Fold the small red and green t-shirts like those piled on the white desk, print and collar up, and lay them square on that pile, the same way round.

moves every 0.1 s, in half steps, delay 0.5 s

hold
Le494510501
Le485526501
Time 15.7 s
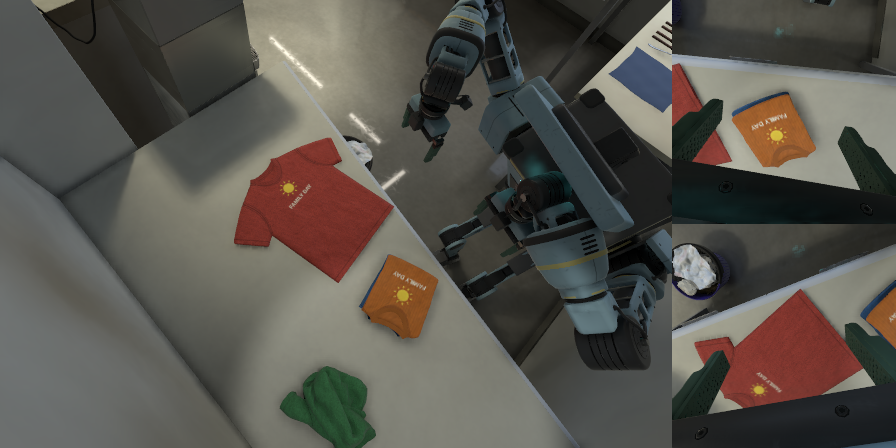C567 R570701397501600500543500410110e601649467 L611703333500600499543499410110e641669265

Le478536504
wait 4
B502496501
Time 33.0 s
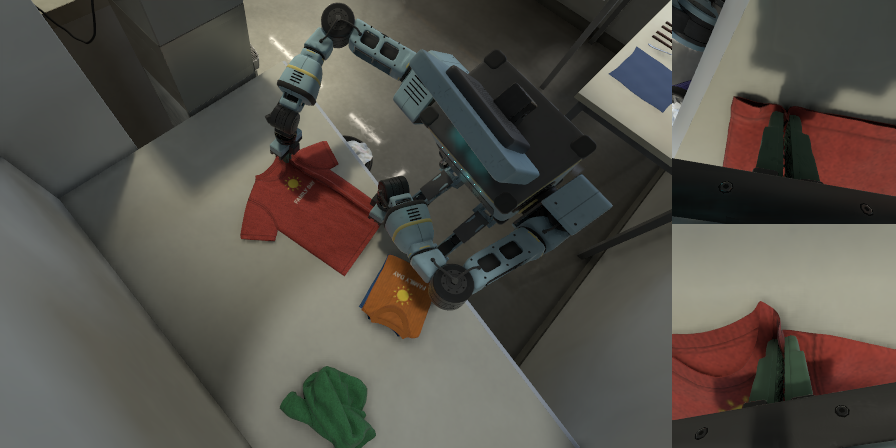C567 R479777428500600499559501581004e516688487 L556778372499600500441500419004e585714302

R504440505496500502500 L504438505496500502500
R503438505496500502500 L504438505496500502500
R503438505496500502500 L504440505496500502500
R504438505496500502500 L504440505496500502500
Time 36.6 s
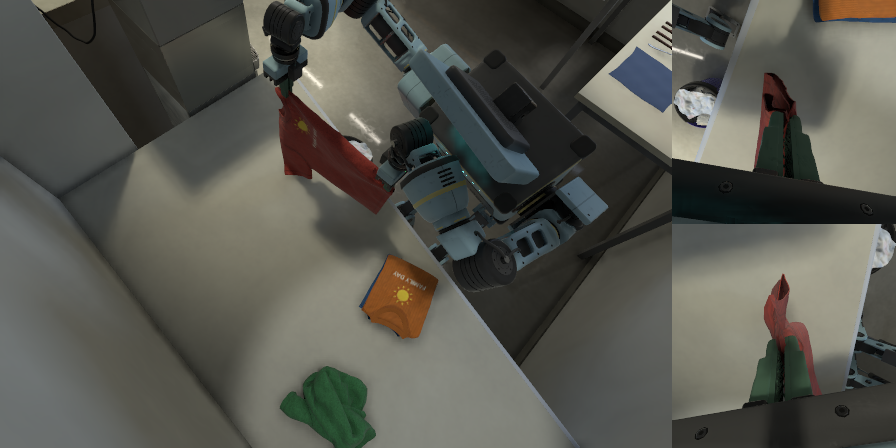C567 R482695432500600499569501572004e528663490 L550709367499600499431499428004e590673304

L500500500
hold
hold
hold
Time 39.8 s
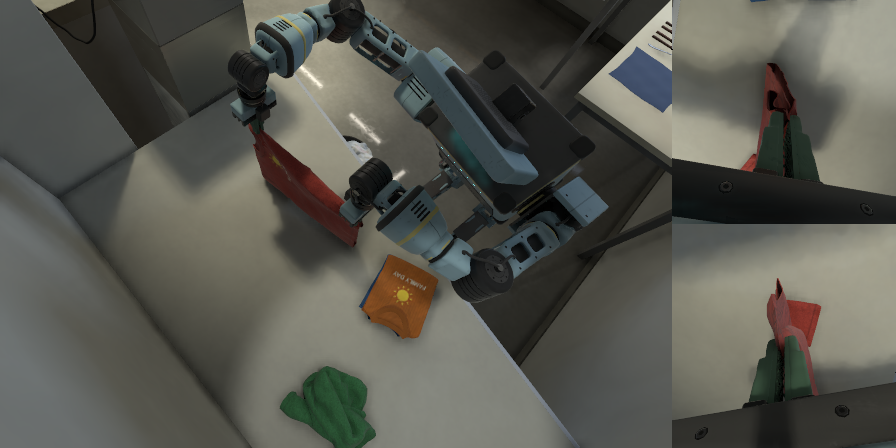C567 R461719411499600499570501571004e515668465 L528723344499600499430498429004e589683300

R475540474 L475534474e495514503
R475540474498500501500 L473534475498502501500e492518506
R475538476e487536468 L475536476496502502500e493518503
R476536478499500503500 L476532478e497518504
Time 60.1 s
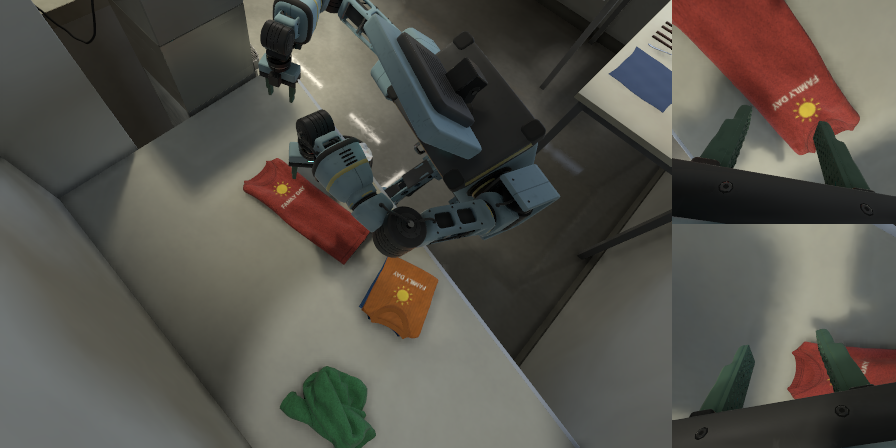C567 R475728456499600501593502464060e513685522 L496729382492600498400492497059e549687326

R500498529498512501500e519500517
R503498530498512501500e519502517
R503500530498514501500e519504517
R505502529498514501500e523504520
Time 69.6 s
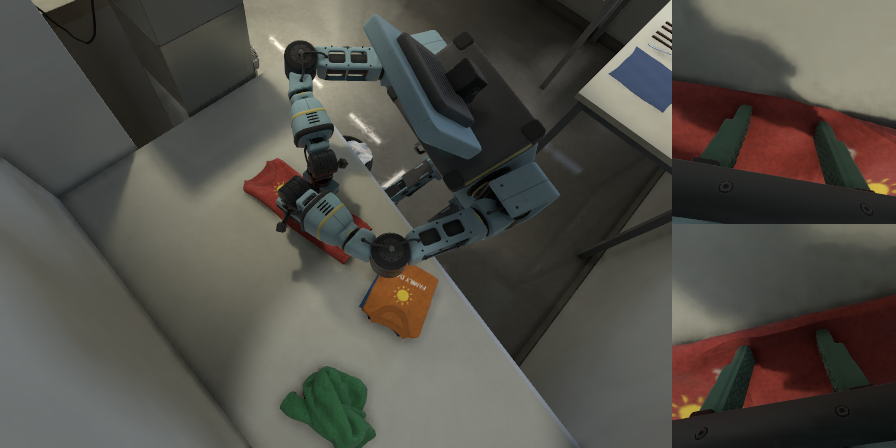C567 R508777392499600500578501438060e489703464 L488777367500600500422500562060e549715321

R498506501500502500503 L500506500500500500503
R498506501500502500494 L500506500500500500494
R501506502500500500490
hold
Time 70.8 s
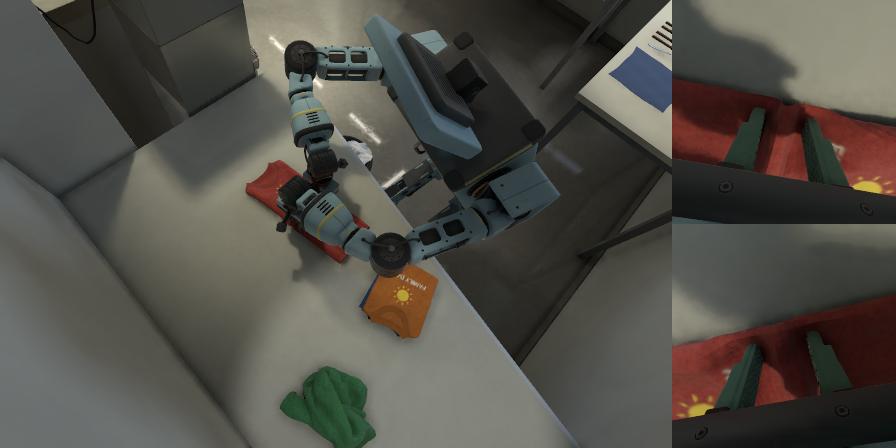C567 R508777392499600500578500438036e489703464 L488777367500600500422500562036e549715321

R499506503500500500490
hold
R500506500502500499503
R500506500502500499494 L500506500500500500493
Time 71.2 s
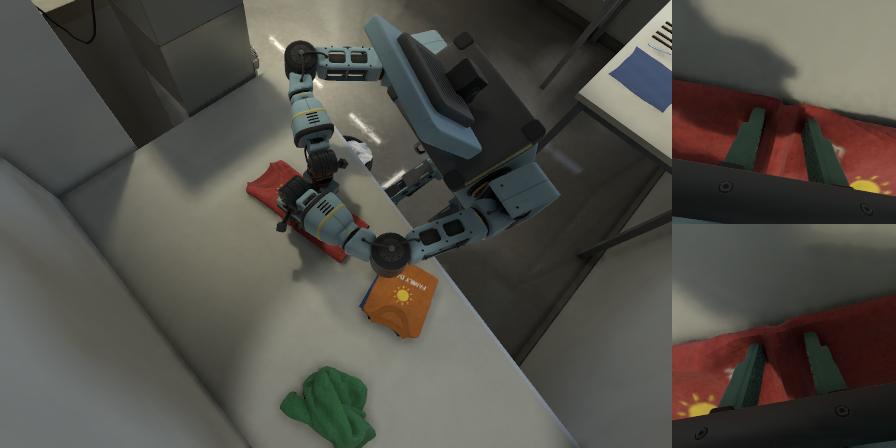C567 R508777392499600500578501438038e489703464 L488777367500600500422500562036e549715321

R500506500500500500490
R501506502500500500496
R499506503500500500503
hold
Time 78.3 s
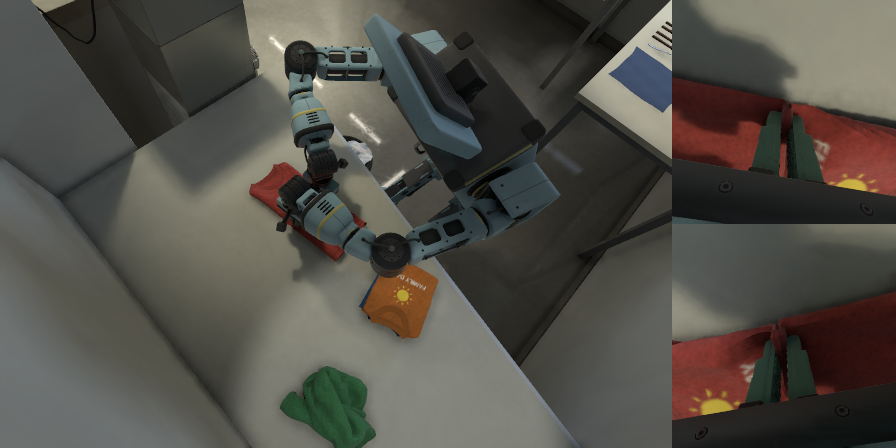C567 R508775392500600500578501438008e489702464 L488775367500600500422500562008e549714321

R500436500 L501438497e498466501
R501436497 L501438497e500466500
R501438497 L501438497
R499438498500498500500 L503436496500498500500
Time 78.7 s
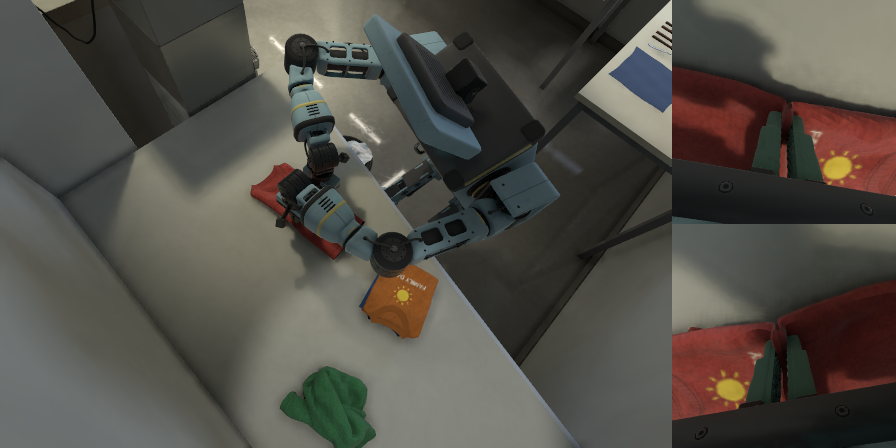C567 R508766392499600500578501438008e490696465 L488766367500600500422500562008e549708320

R499436498500496500500e508464503 L504436494500494500500
R500438496500492500500 L505440491500492500500
R501438493500490500500 L506440490500492500500
R499438494500490500500 L507440488499490498500
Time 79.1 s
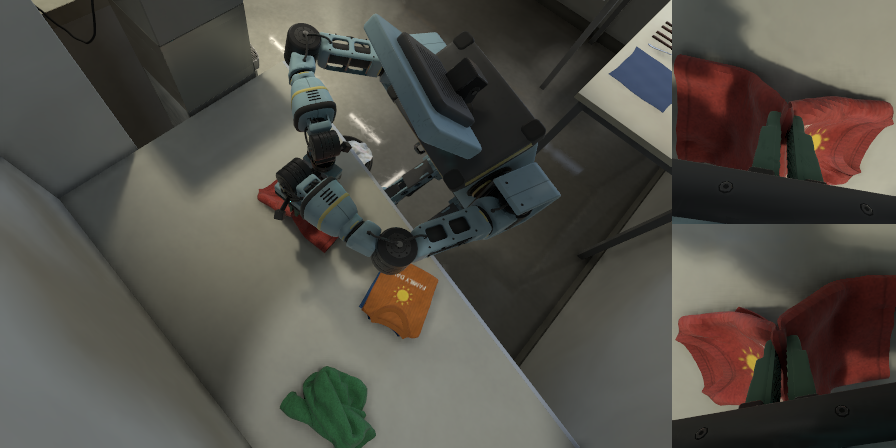C567 R508750392499600501578501438008e491689466 L488750366500600500422500562008e549701320

R499438494500492500500 L507438488500490500500
R500440496499492498500 L507440488500490500500e511464495
R500444496502490499500 L508442489500490500500e510464498
R500448496500490500500 L506448490500492500500e505470502
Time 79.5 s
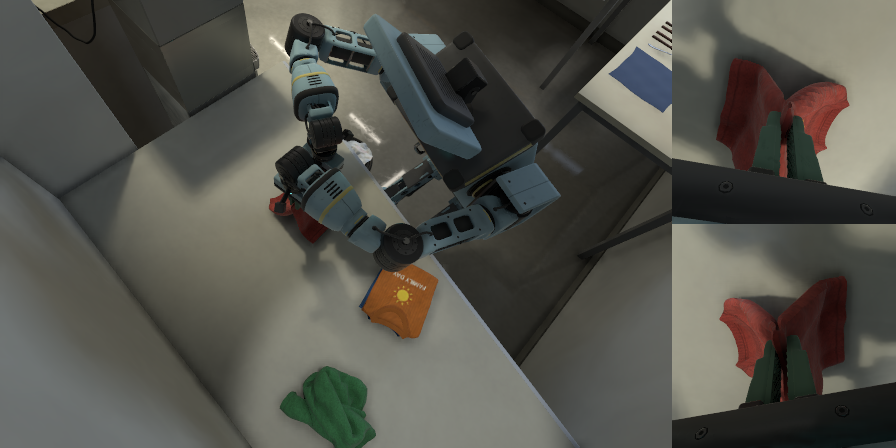C567 R508738391499600500581501442008e493682466 L489738365499600500419500559008e550694319

R500454496500492500500 L506454490500492500500
R500464496 L505464491499494498500
R500472496500496500500 L504472494499496498500e506476504
R500484500 L502486499e505482502
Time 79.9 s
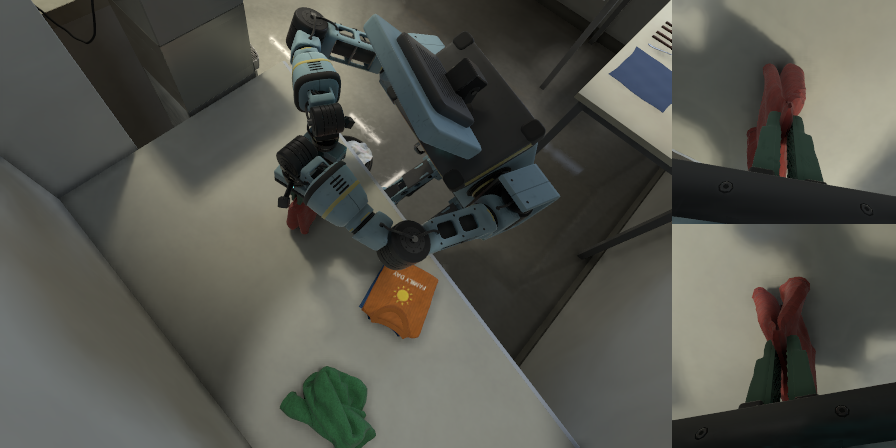C567 R508724390500600500585500447008e494676465 L491725362500600500415500553008e552687319

hold
hold
hold
L499500498
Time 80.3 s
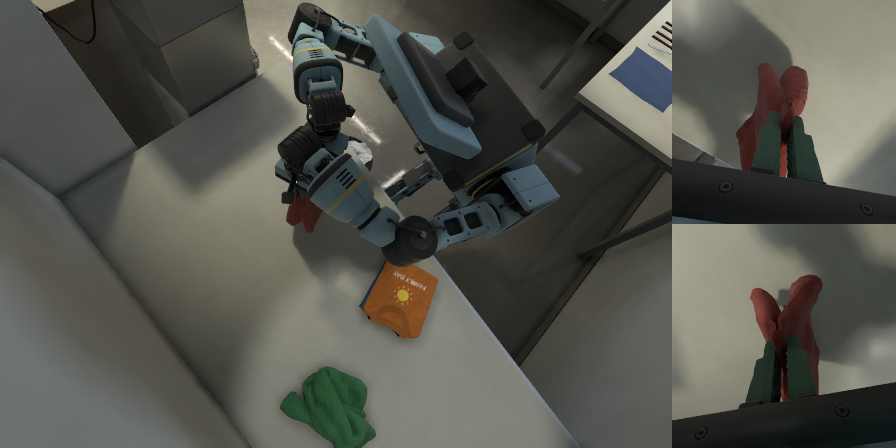C567 R508715389499600500587501451008e496673464 L492715361500600500412500548008e553682319

R500500500
hold
hold
hold
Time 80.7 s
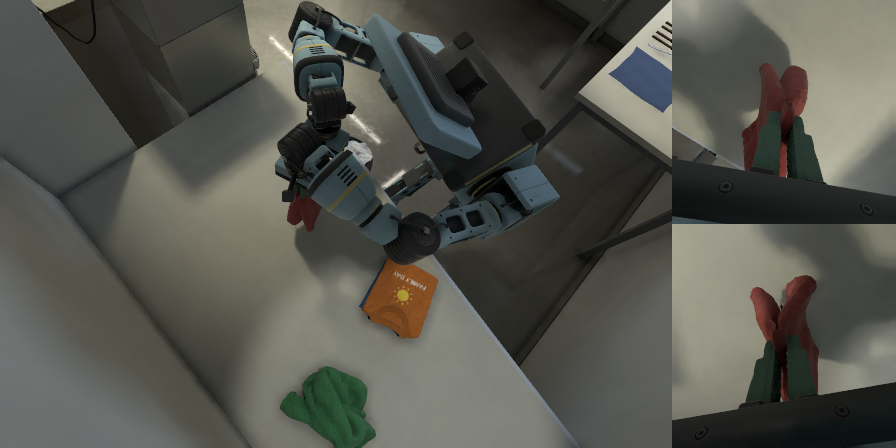C567 R508714389499600500588500452008e496673464 L493714361500600500412500548008e554681319

hold
hold
hold
hold
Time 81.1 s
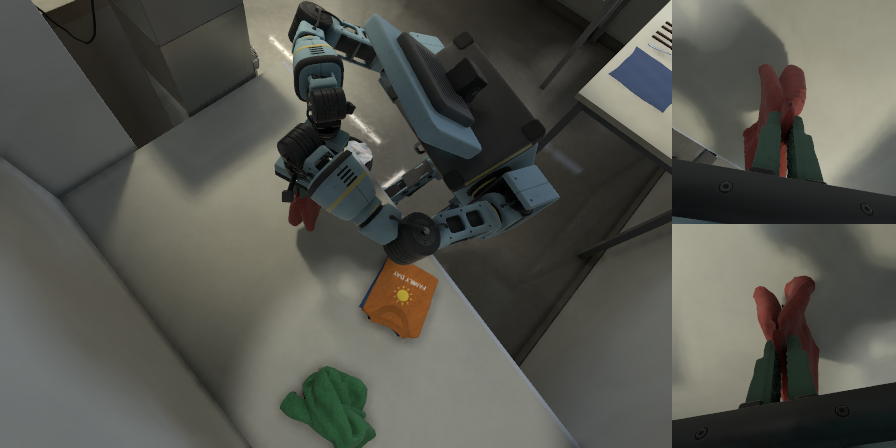C567 R508714389499600500588500452008e496673464 L493714360500600500412500548008e554681319

hold
hold
hold
hold
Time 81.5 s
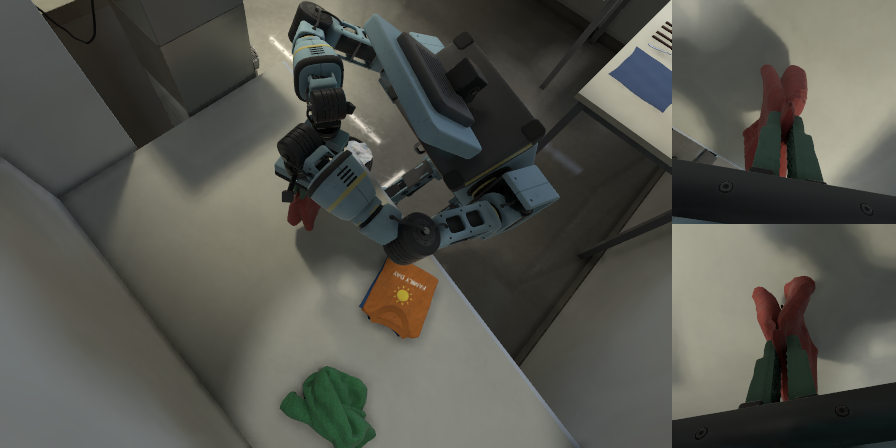C567 R508714389499600500588500452008e496673464 L493714360500600500412500548008e553681319

hold
B499501507
B496504519
B493506534
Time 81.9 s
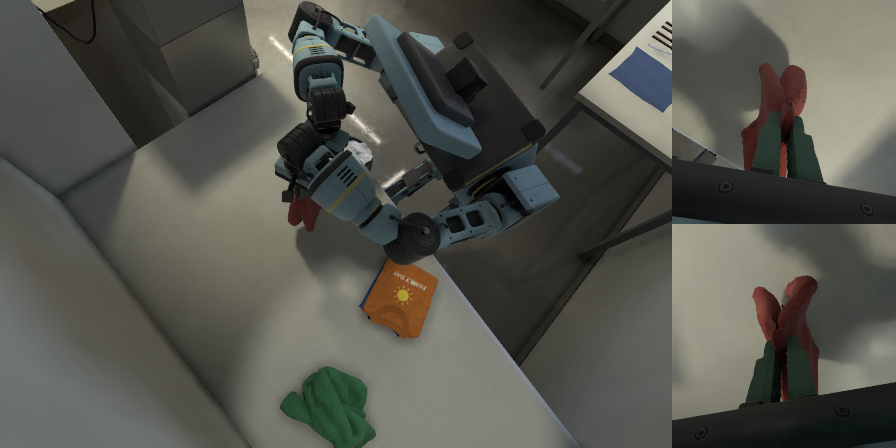C567 R508714389499600500588500452008e496673464 L493714360500600500412500548008e554681319

B491508547
B490510558
B488511565
L500500500 B487511570
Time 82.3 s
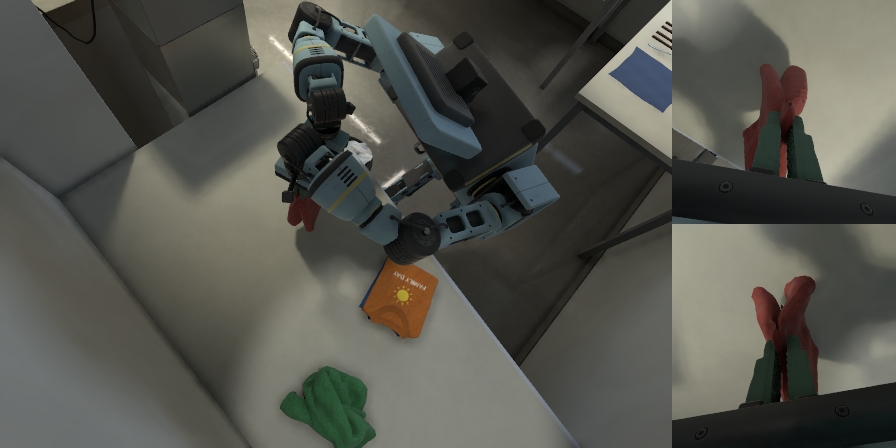C567 R509714387500600500589500454008e496673460 L494714359500600500412501547008e557681317

B486511572
B486512571
B488511566
B489509558
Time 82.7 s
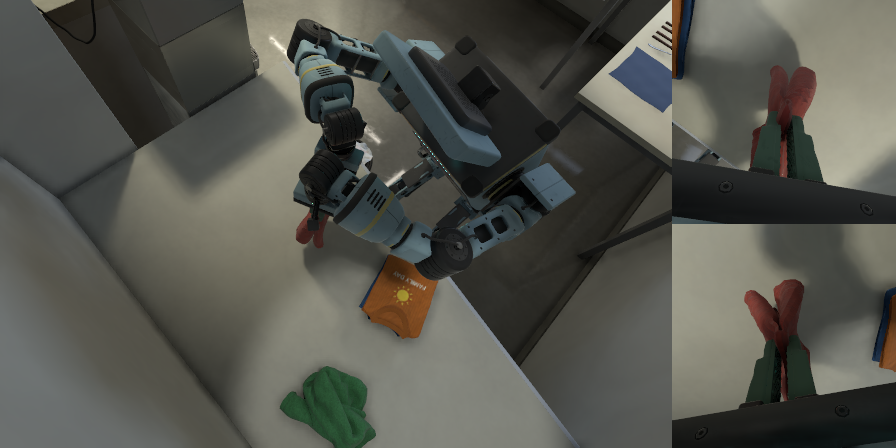C567 R520714369500600500595500468008e496673438 L510714339500600500405500533008e581681307

B491508547
B494506534
B497503521
hold
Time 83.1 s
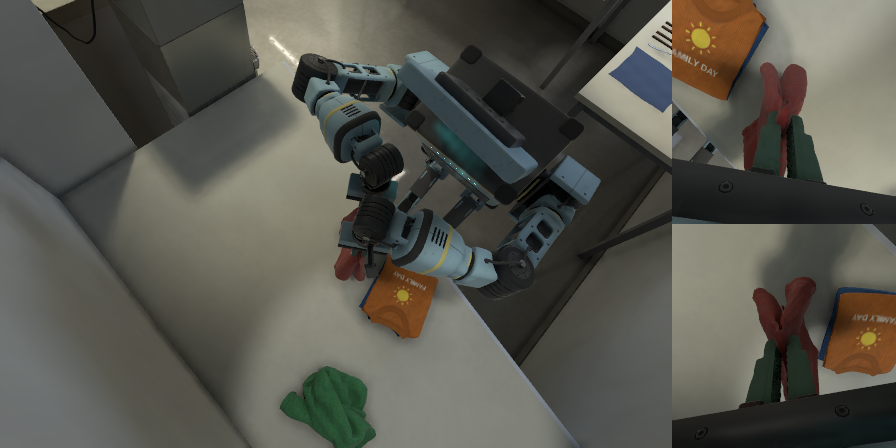C567 R541714348499600500599501489008e502673409 L537714316500600500401500511008e613681300

hold
hold
hold
hold
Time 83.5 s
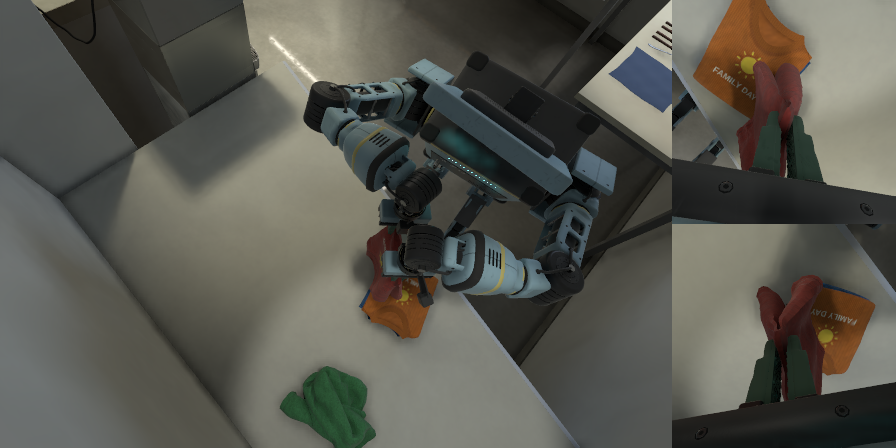C567 R556714336499600500600501503008e508673395 L557714304500600500400500498008e630681299

hold
hold
hold
hold
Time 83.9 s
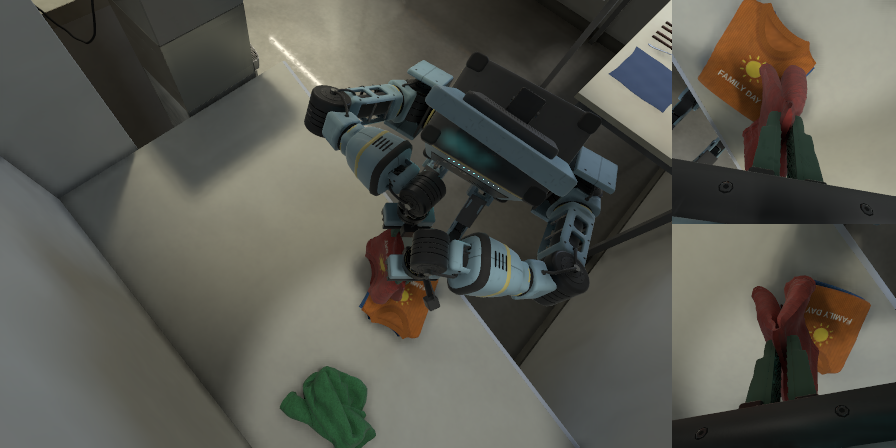C567 R556714337500600500600500503008e508673395 L556714304500600500400500498008e630681299

hold
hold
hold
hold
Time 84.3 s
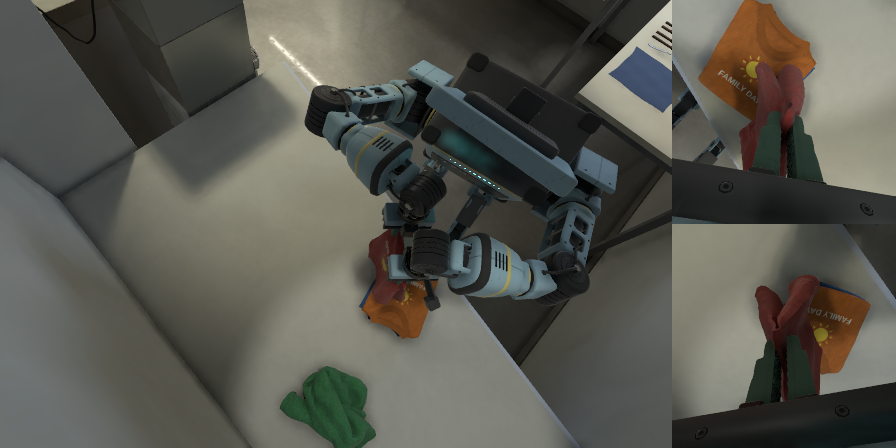C567 R556714337500600500600500503008e508673395 L557714304500600500400500498008e630681299

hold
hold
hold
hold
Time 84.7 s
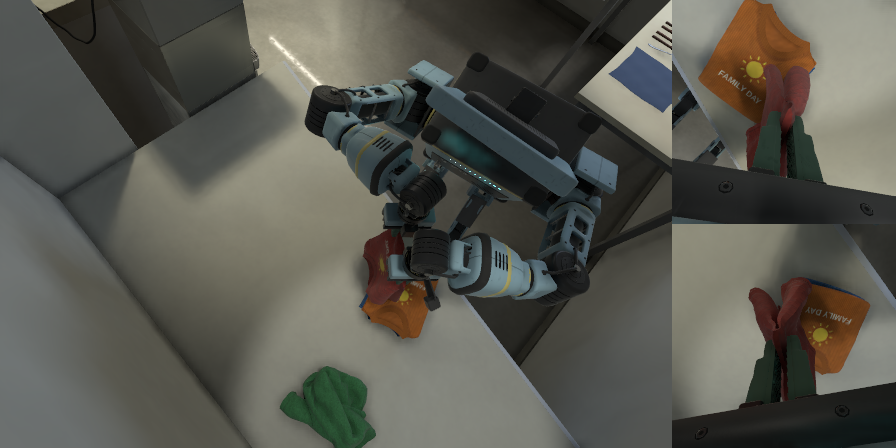C567 R556714337500600500600500503008e508673395 L557714304500600500400500498008e630681299

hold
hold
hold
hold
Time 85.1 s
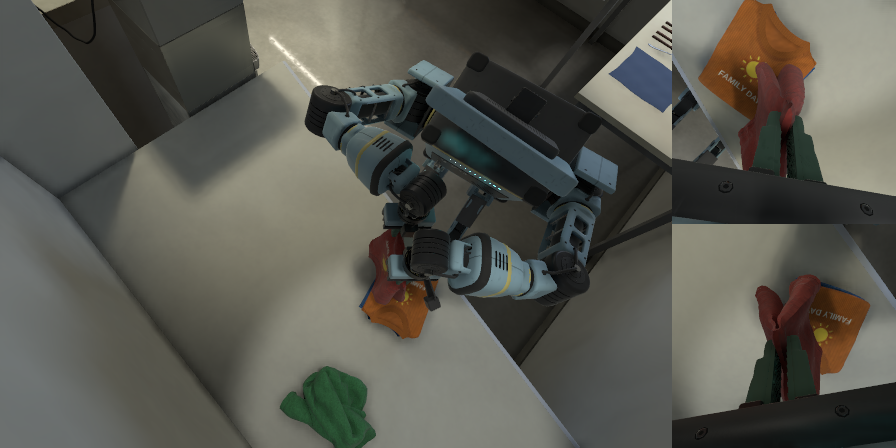C567 R556714337500600500600500503008e508673395 L557714304500600500400500498008e630681299

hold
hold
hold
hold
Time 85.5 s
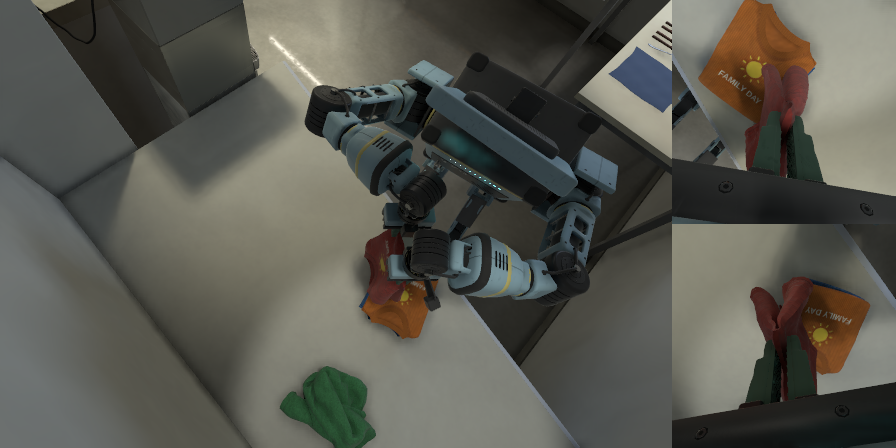C567 R556714337500600500600500503008e508673395 L557714304500600500400500498008e630681299

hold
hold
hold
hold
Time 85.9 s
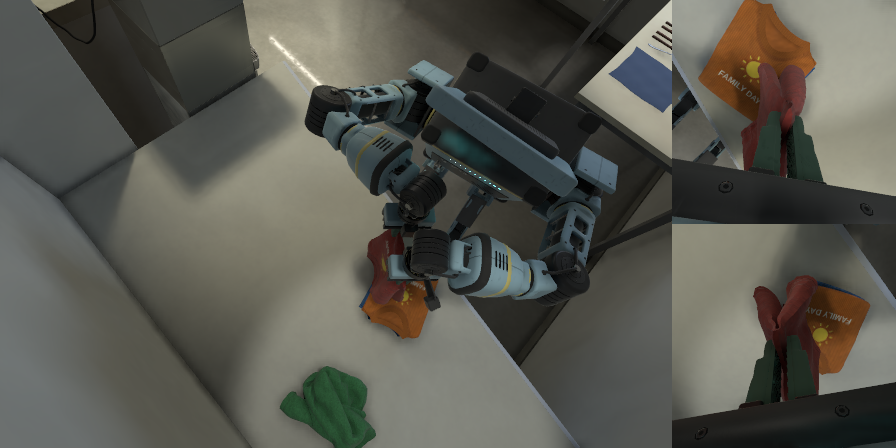C567 R556714337500600500600500503008e508673395 L557714304500600500400500498008e630681299

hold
R498498496499496503500 L503500496499496503500
R496498491500492504500 L505498491500492504500
R494498483501486506500 L508496485501486506500
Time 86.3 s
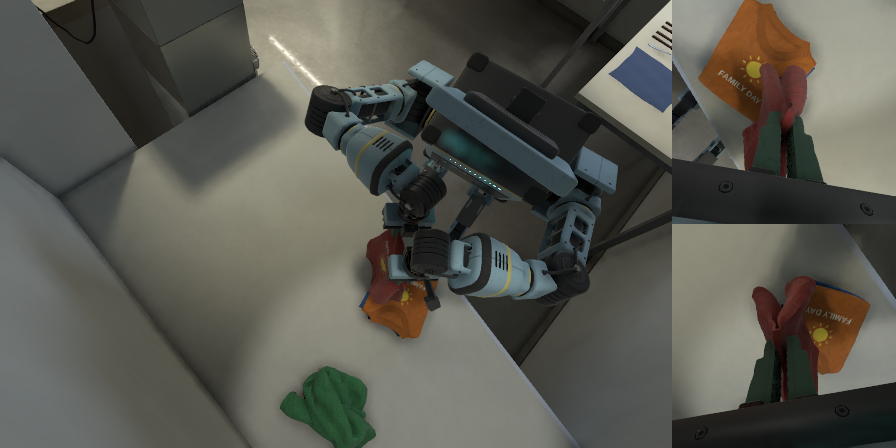C567 R556714337500600500600500503008e508673395 L557714304500600500400500498008e630681299

R492498477500482509500 L511496481500482509500
R490496474498480510500 L514496478499478512500
R491494471497476512500 L515496475497476512500
R490494469497474512500 L517494474497476512500
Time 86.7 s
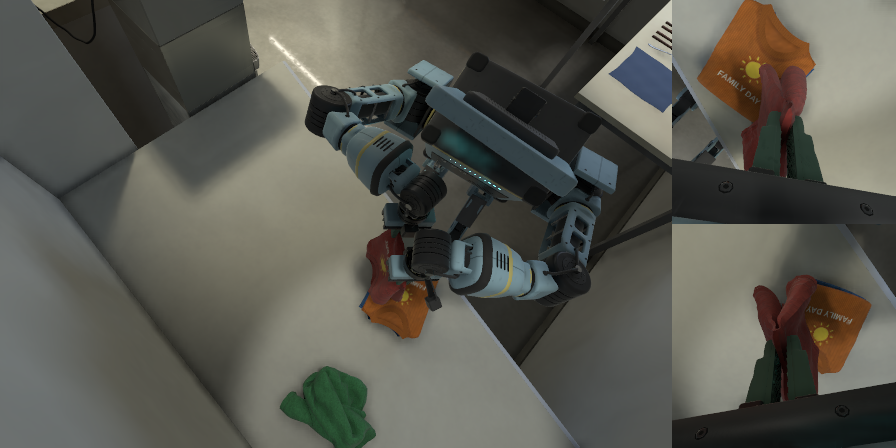C567 R555713335497600500600503507008e508672395 L557714303498600500400498493008e631681298

R487494468497474512500 L517494474497476512500
R489496468497476512500 L515496475497476512500
R489496468495476513500 L513496476497474512500
R488496466494474512500 L515496475494474512500e534494488
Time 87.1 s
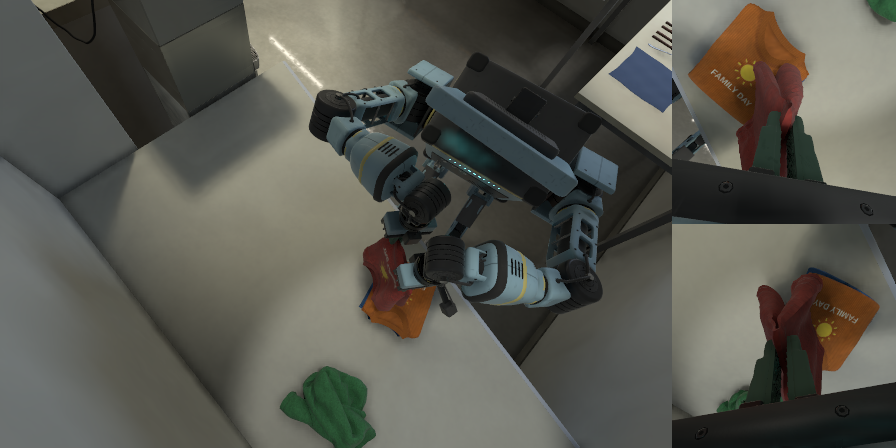C567 R553713330491600498597510521008e511672391 L560713299491600497403490479008e638681294

R488496466494474512500 L516496477494476512500e531492490
R490498465493474512500 L514496478494476512500e531498490
R491498462493474512500 L514498478494474512500e529498491
R489500463492476511500 L514500478492474511500
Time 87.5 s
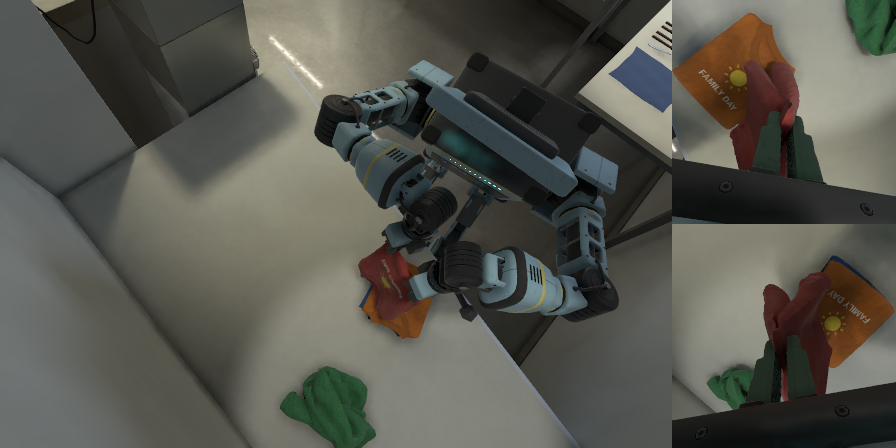C567 R551712323482598492590519538008e515672387 L563712293482598492410480461007e646682290

R489500463492476511500 L513500481491474509500
R489500463492474511500 L513500481492476511500
R491500462492474511500 L513498481492476511500
R493500461489476510500 L512500479491474509500
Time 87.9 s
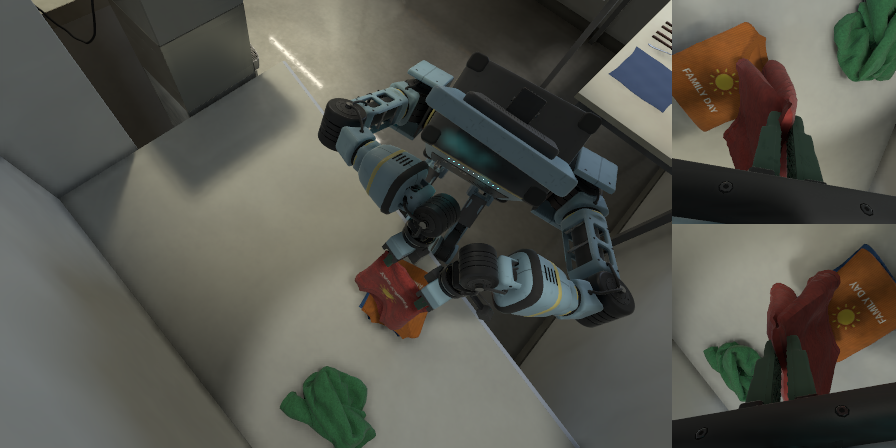C567 R549711315476596484579529554008e517672385 L566711288476596484421471446007e653681288

R493500461489476510500e500502500 L510500480491474509500
R493500461491474509500e500502500 L511500481490476507500
R493498461490474507500 L512500483490476507500
R493500466490478507500 L508500485492478506500
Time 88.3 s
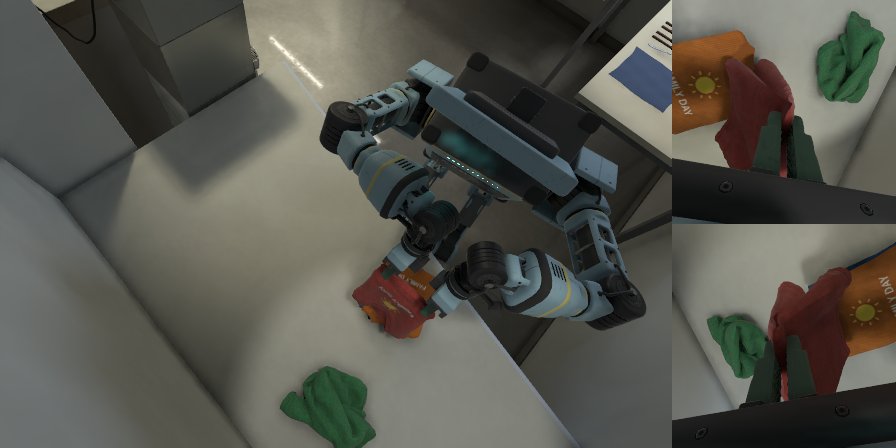C567 R547711306473592473565538566008e517673383 L569711284473592472435461435007e657681287

R493500470492482506500 L507500488492480506500
R495500476494486505500 L506500490493484503500
R497500484495490503500 L506500493495490503500
L503500496
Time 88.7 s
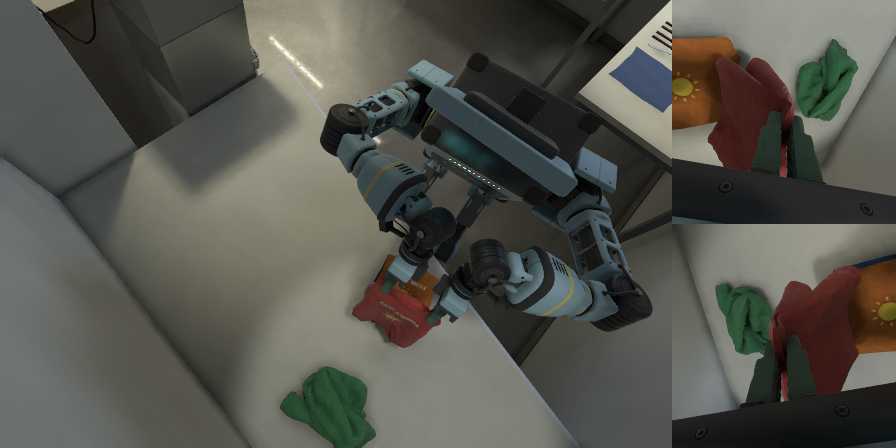C567 R545711297474588461549547574008e517674383 L572711280474588460451452427007e659680286

L501498497500498500500
hold
hold
hold
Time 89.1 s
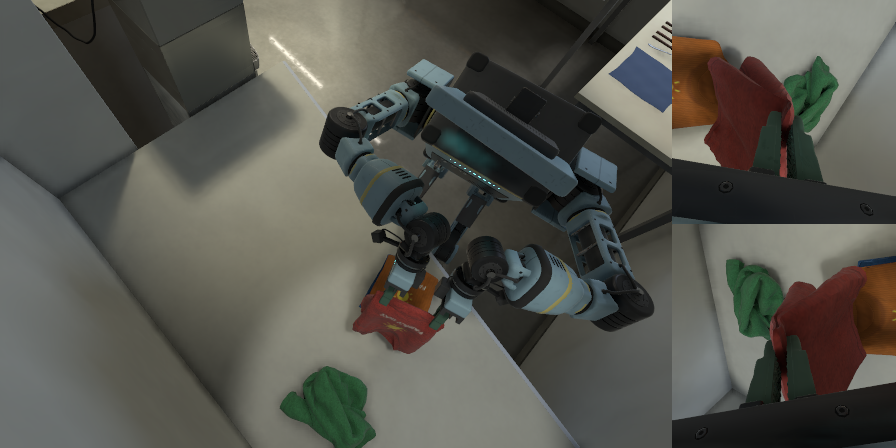C567 R545711292476585453538553576008e517676382 L573712278476585453461447424007e660680286

hold
hold
hold
hold
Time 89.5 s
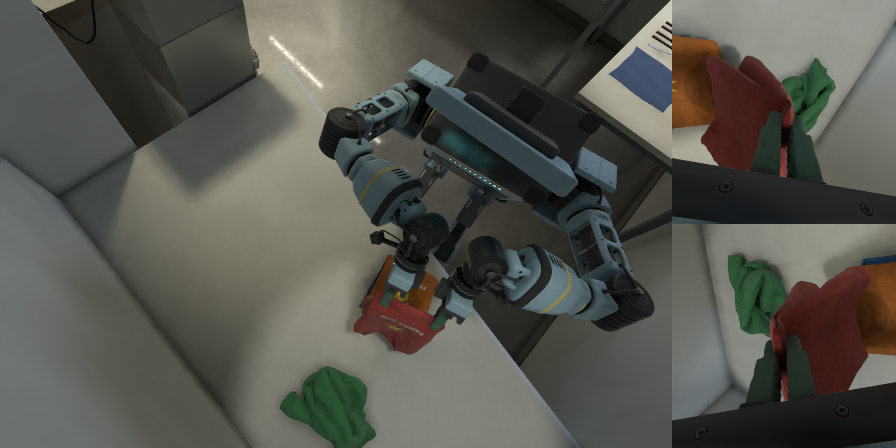C567 R545711292477585453538553576008e517676382 L573711277476585453462447424007e660680286

hold
hold
hold
hold
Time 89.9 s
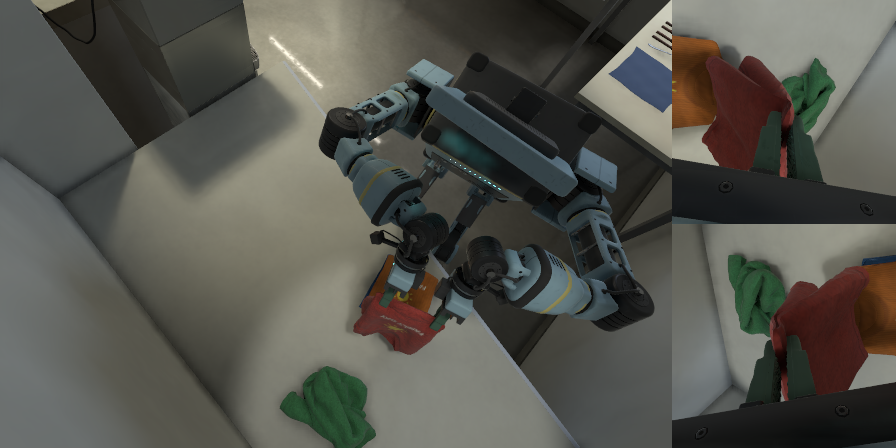C567 R545711292477585453538553576008e517676382 L573711277476585453462447424007e660680286

R496504495498500501500 L498504496
R493508490 L495508489498500501500e500500500
R490512483499500503500 L491512482496500502500
R487512477497500504500 L489512477495500503500
R484516472495500503500 L486516471495500503500
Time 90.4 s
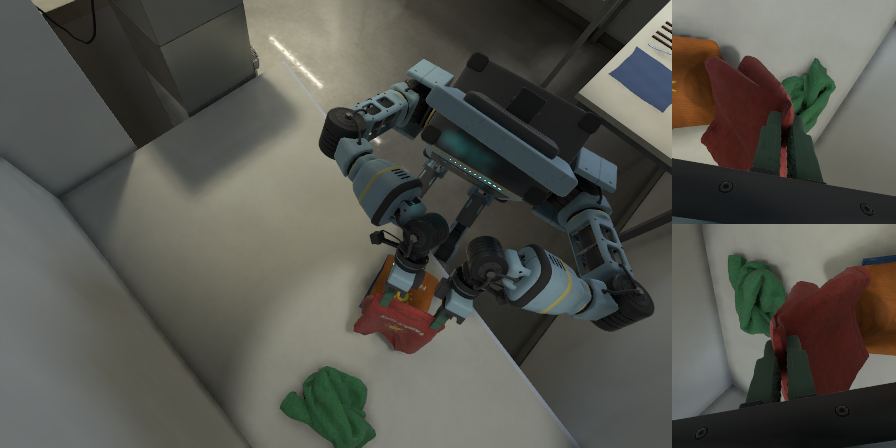C567 R545711292477585453538553576008e517676382 L573711277476585453462447424007e660680286

R484520470493500503500 L485520469495500503500
R488530479493500503500 L489530477495500503500
R493536490495500503500 L495536489495500503500
R499534503495500503500e493506503 L501534502495500503500
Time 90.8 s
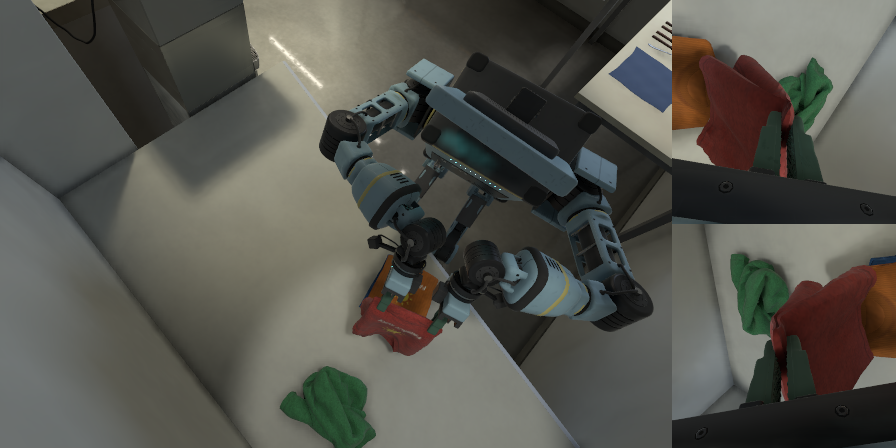C567 R543713288476584451537555575008e517678381 L571713274475583451463445425007e659681286

R506528513495500504500e491500509 L508528512495500503500
R511518523495500504500 L513520523495500503500
R515514533495500503500 L517514532495500503500e513496498
R516510534495502503500 L519512535495500503500
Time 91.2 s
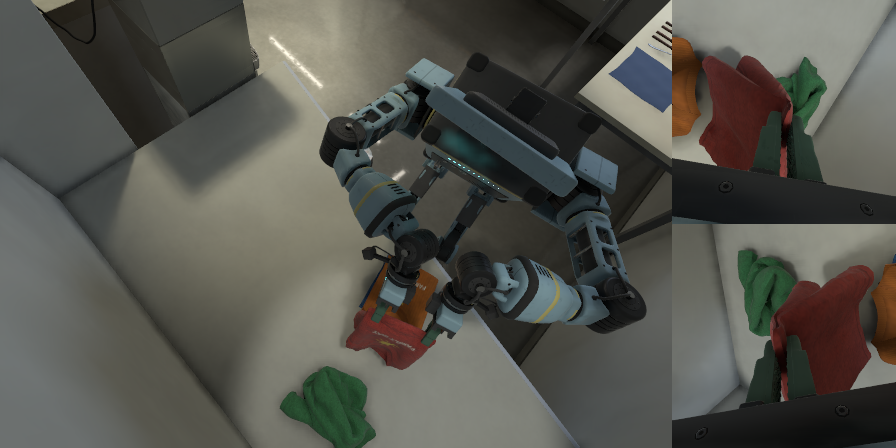C567 R540719283474581447536559572008e517682379 L569719269474581447464441428007e658684285

R517508536495502503500 L519510535495500503500
R516510534495500503500 L518510533496500502500
R518512533495500503500 L518512533496500502500
R516516534495500503500 L518514533496500502500
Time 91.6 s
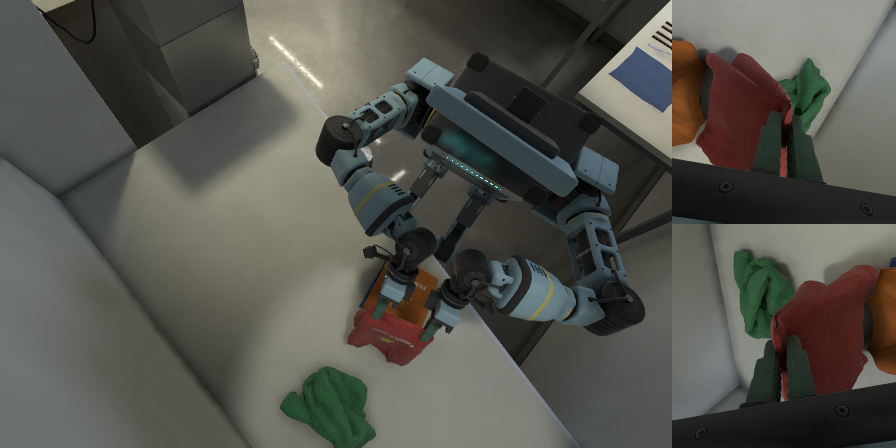C567 R543724288473578444535562570008e514682382 L571724273472578444465437430007e660686285

R515516533 L518516533495500503500
R515516533497500504500 L518518533495500503500
R517516532495500504500e496496506 L517518532496498502500
R516516528495500503500 L516516528496498502500
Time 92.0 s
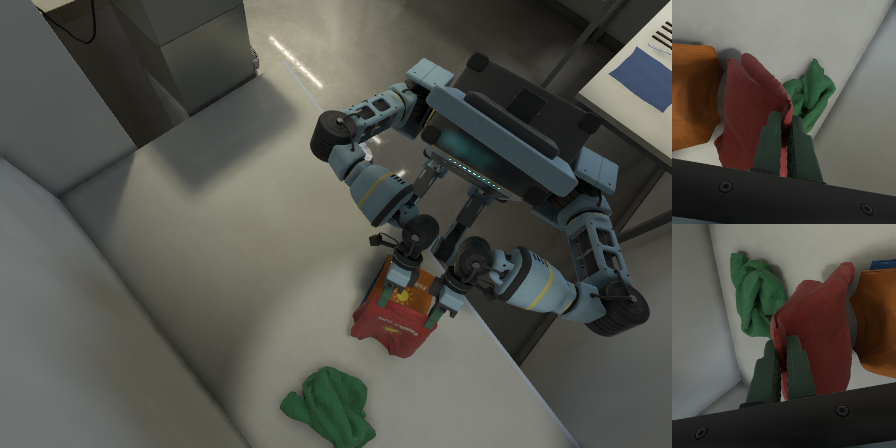C567 R547727297471575440534566567008e511683385 L575727282470575441466434433007e662686284

R512512525496500502500 L514512524496500502500
R509510520498500501500 L511510519
R506506513498500501500 L508506512498500501500
R503504505 L503502507
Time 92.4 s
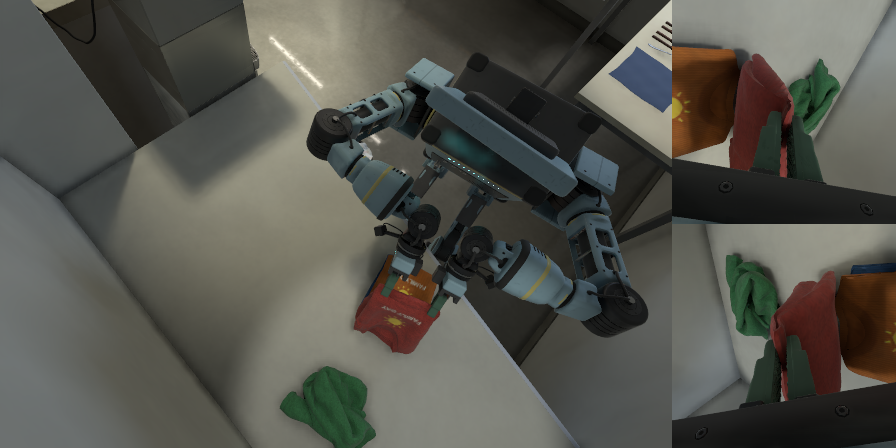C567 R551730304469572438532569564008e509683387 L579731289469572438468431435007e662687284

L501500502
hold
hold
hold
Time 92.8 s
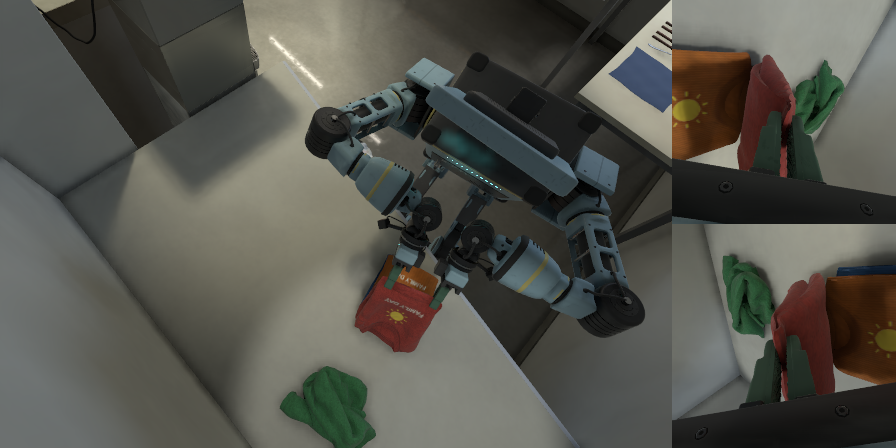C567 R552732307469571437532571563007e508684388 L581733293468571437468429437007e661688284

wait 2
R503502505 L503504505
R505506511 L505508511e496496502
R505512515498500501500 L510512515498500501500
R509516520496500502500 L511514519
R512520525 L514520524498500501500
R514524529499500503500 L516522528496500502500
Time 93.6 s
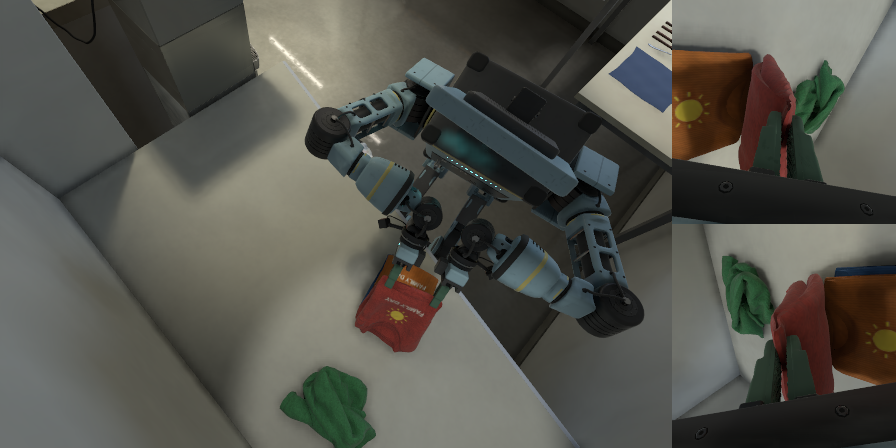C567 R553732308469571437532571563007e508684388 L581733293468571437468429437007e661689284

R514524529497500504500 L516522528
R516522528496500502500 L516524528498500501500
R516522528e506506493 L516524528496500502500
R514524529496500502500e506504493 L516524528e477508502
